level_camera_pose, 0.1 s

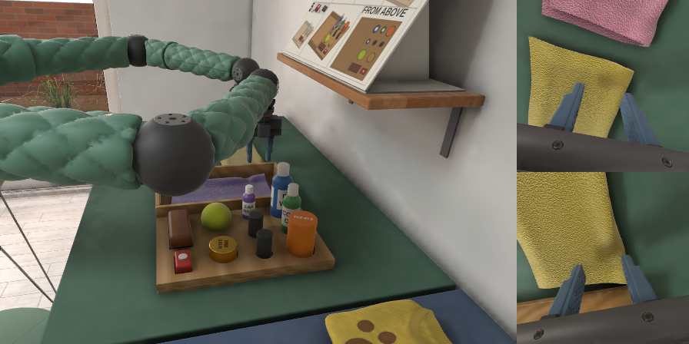R 18 418 952, -1 100 0, 96 1 27, 45. L -30 418 1122, -1 100 0, 96 1 27, 46. Base. Camera 460, 2 44 90, 100 -4 0
R505605488499600500596501527045 L493604530499600500596501527046 B500500500

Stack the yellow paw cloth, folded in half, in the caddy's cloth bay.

R507608489500600500596500526045 L495608531500600499597500526046
